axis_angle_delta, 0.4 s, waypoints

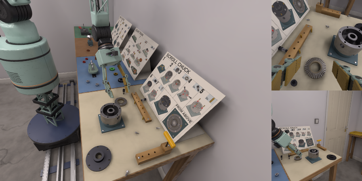R -86 -713 934, -40 -48 -78, -76 65 0, 91. Base. Camera -640 -920 1419, 77 15 -62, 27 -96 9

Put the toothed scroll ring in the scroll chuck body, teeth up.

position: -1.0 -1.3 -4.0; rotation: 0.50 -0.84 0.19 0.1
base: 0.0 0.0 0.0
